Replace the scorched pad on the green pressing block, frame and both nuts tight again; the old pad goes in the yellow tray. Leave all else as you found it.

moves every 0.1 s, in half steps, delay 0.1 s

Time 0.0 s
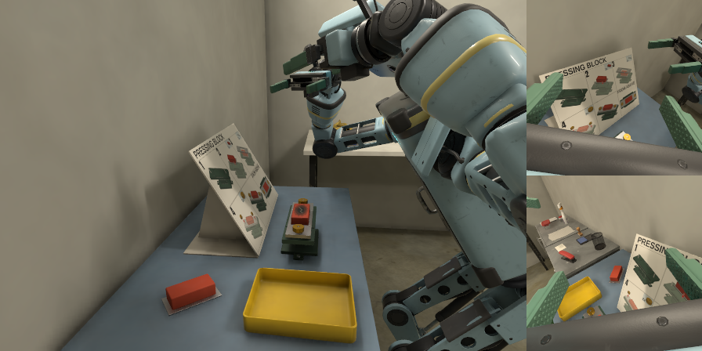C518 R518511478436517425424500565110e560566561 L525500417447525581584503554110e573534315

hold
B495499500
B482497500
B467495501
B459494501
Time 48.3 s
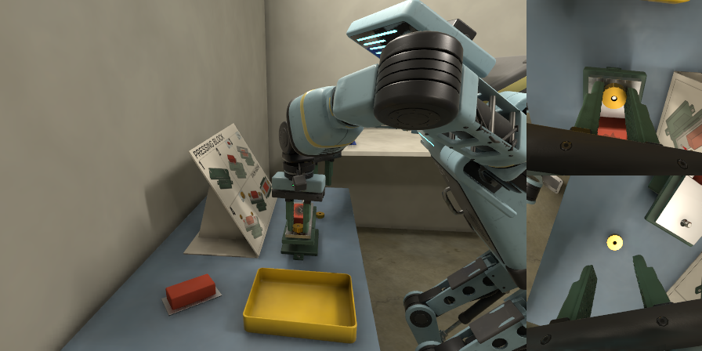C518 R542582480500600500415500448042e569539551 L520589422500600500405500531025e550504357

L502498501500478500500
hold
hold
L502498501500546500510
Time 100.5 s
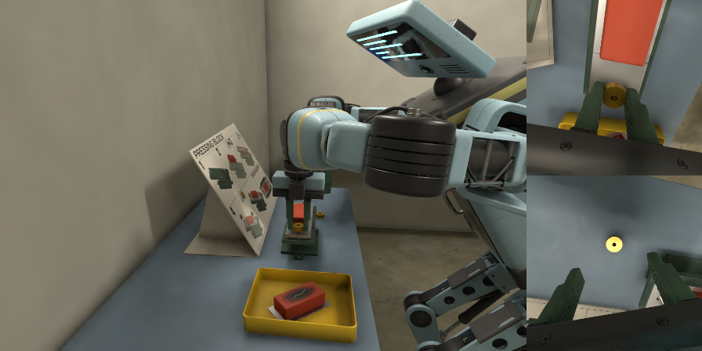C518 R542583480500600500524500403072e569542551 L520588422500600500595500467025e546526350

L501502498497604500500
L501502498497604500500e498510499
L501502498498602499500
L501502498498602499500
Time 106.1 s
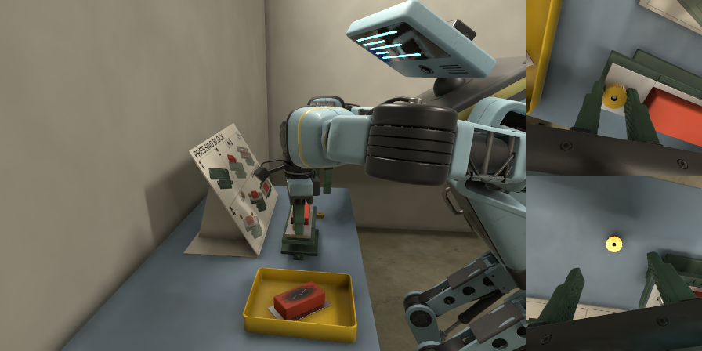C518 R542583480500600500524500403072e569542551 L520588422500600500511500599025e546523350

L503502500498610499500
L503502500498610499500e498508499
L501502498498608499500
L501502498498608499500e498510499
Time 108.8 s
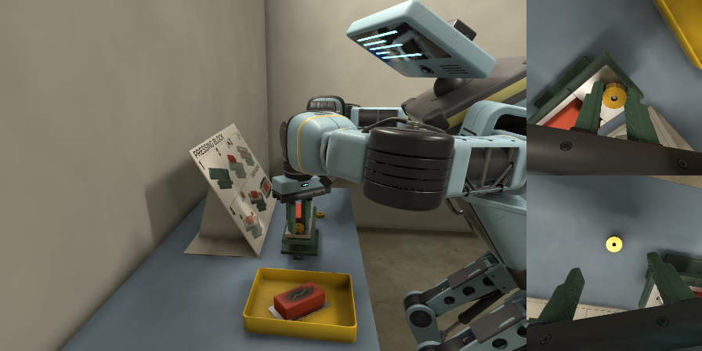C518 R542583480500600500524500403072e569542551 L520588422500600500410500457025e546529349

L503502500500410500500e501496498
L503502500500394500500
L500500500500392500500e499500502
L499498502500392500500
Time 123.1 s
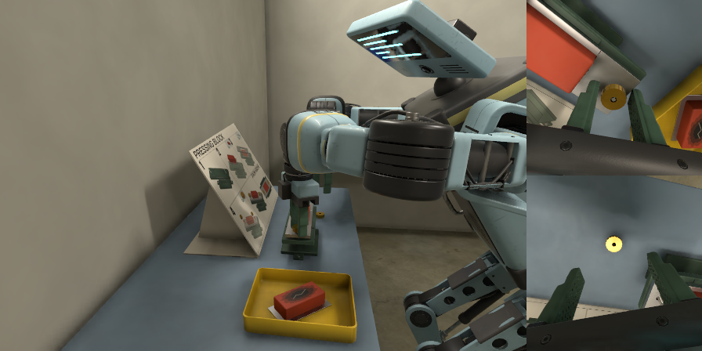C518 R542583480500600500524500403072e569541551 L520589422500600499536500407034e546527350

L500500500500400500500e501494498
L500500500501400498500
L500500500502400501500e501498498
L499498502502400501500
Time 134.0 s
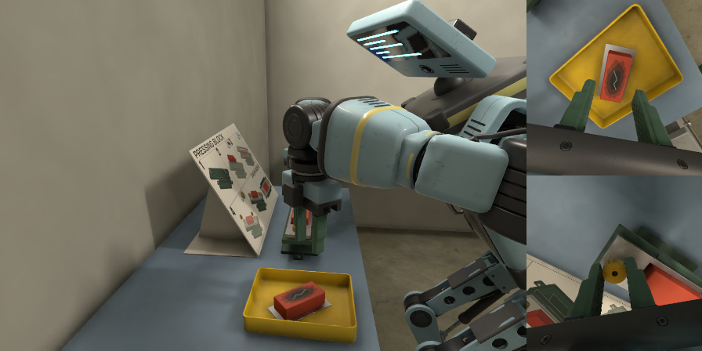C518 R526583464500600500558500419025e563540531 L521577384500600500547500412043e569530325

hold
R498504503
R499504504
R501506506
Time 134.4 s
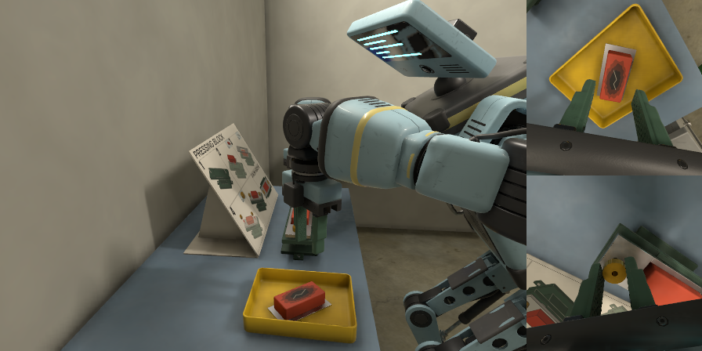C518 R526583464500600500558500419025e563540531 L521577384500600500547500412043e569530324

R501506506501500498500
R503506505
R506504502
hold
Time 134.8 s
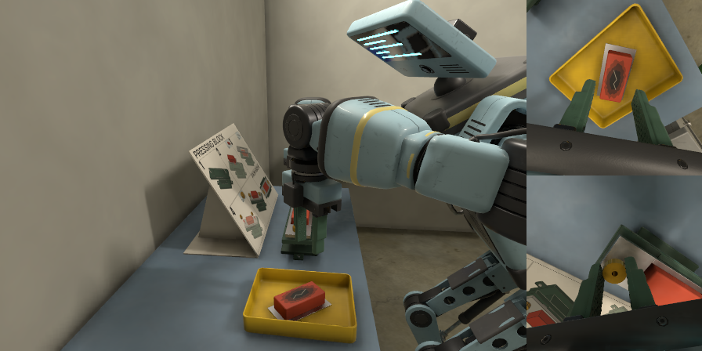C518 R526583465500600500558500419025e563540531 L521577384500600500547500412043e569530324

R504506498
hold
R504506495
R503504492
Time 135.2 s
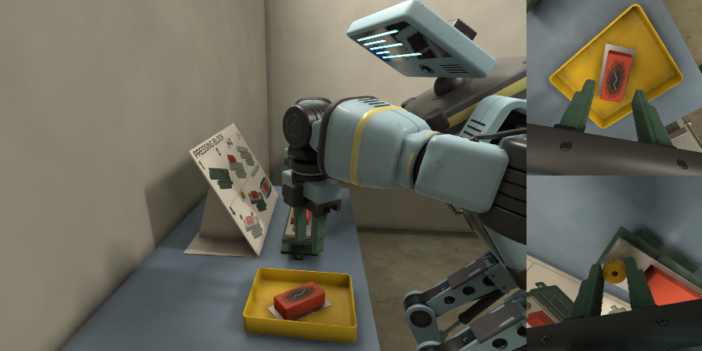C518 R527583465500600500558500419025e563540531 L521577384500600500547500412043e569530325

R501504493
R498506493
R498504499
R500500500
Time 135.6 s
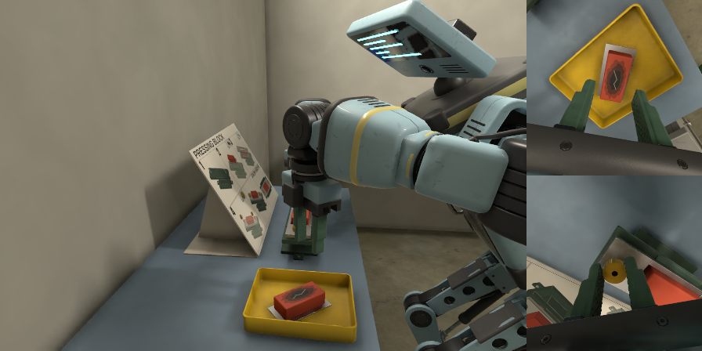C518 R527584464500600501558500419025e563540530 L521577384500600500547500412043e569530325

R502502501
R502504501
R500504500
R500504500
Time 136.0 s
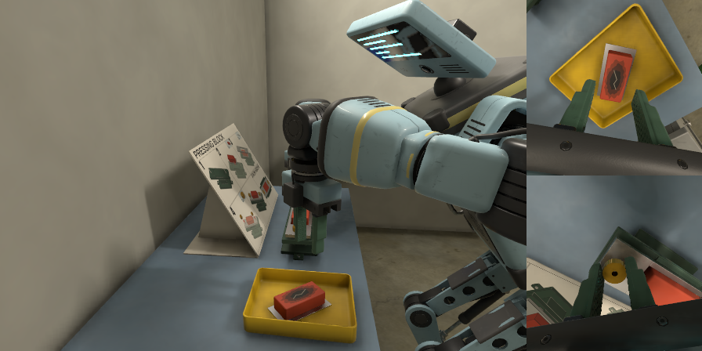C518 R527585464500600500558500419025e563540531 L521577384500600500547500412043e569530325

R500506500
R500506500
R500506500
R500504500
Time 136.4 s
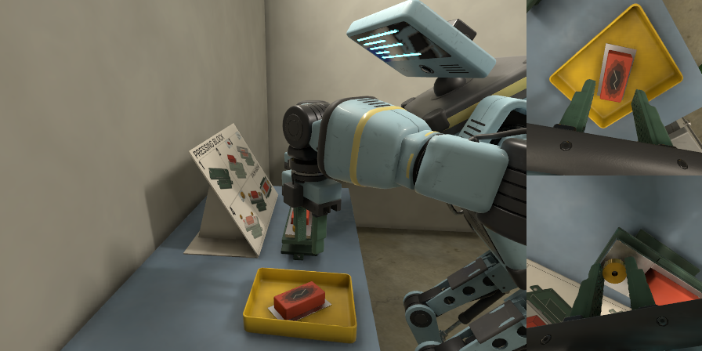C518 R527586464500600500558500419025e563541531 L521577384500600500547500412043e569530325

R500506500
hold
R500508500
hold
R500506500
hold
hold
R500500500
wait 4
R497500500500544500500
R497500500500588500500
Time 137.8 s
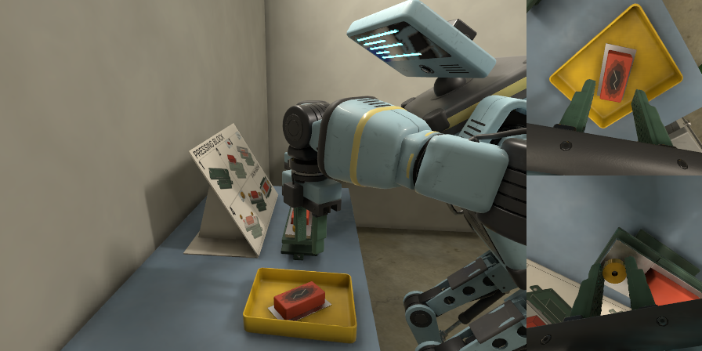C518 R527586464500600500558500419025e563541531 L521577384500600500547500412043e569530325

R496500502499602502500
R494500501500604503500
R493500502502604501500
R495500503502604501500
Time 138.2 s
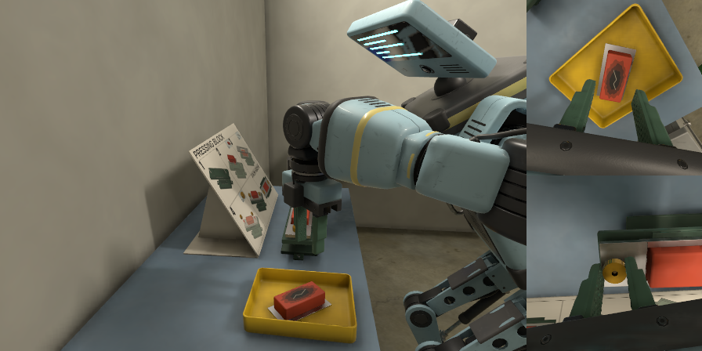C518 R527586463501600500491500400025e563542530 L521577384500600500547500412043e569530324

R493500505502606501500
R495500506502606501500
R495500506503604502500
R497500508503604502500
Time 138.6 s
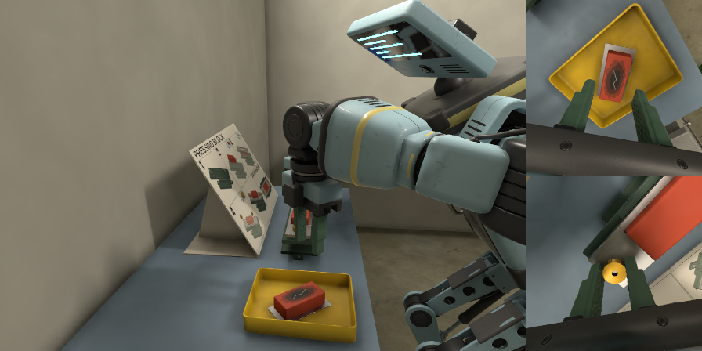C518 R527586463501600499423500437025e563542530 L521577384500600500547500412043e569530324

R497500508502606501500
R498500509502606501500
R498500509502604501500
R500500510503604500500
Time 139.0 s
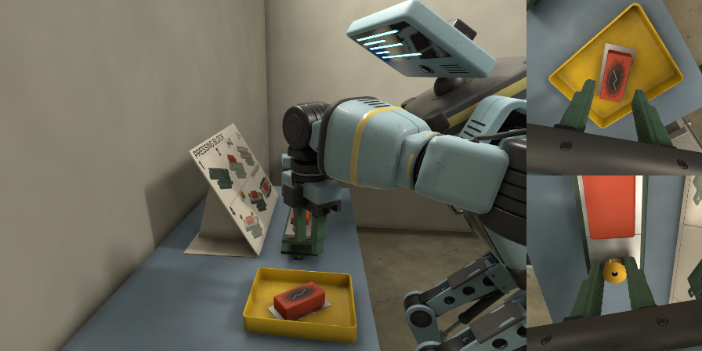C518 R526586463500600499401500511025e563543530 L521577383500600500547500412043e569530324

R501500508503604500500
R501500508503604500500
R502500507503606500500
R504500508503604500500
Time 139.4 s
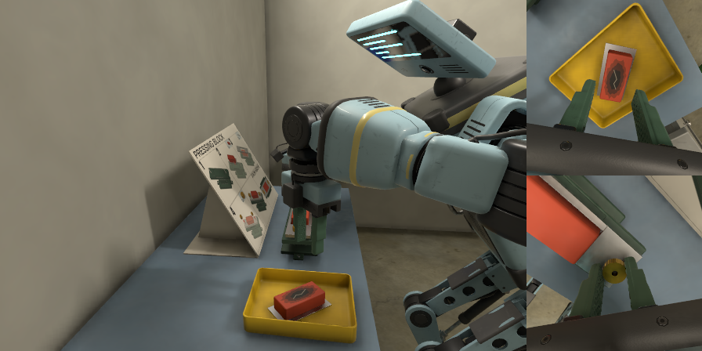C518 R526586463500600499437501578025e563544530 L521577384500600500547500412043e569530325

R505500507501604498500e499484502
R505502507501604498500e499482502
R505502504501604498500e500494500
R505502504501604498500
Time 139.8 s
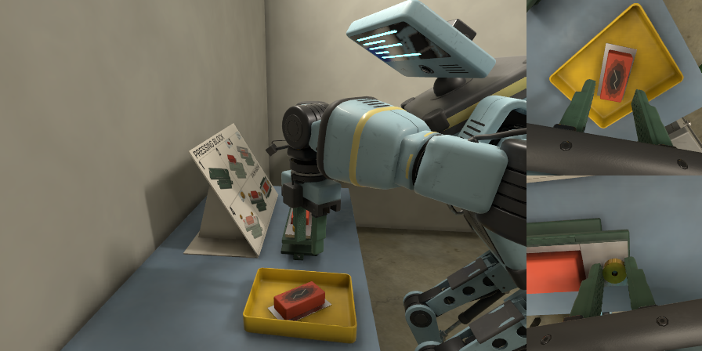C518 R526586463499600499512501599025e563542531 L521577384500600500547500412043e569530325

R506502502501604498500
R504502501501604498500
R504502501501604498500
R503502500500604500500
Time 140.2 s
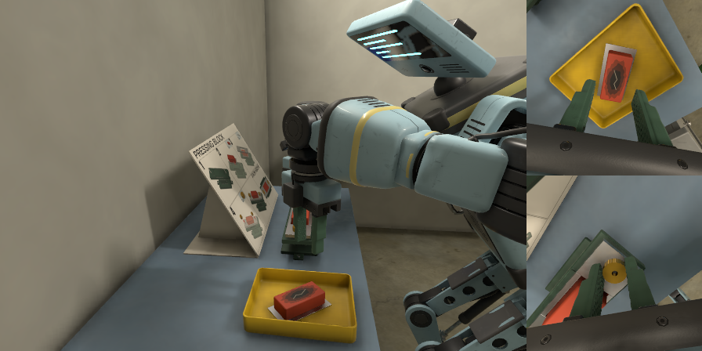C518 R526586464500600500579500561025e563542530 L521577384500600500547500412043e569530325

R503502500500602500500
R501502498500596500500
R501502498500560500500
R498502499500520500500
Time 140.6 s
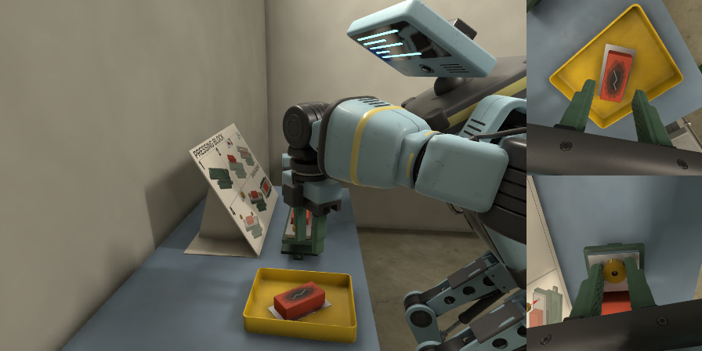C518 R526586464500600501599500489025e563543530 L521577384500600500547500412043e569530325

hold
hold
R500500500
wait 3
R498500499500454500510
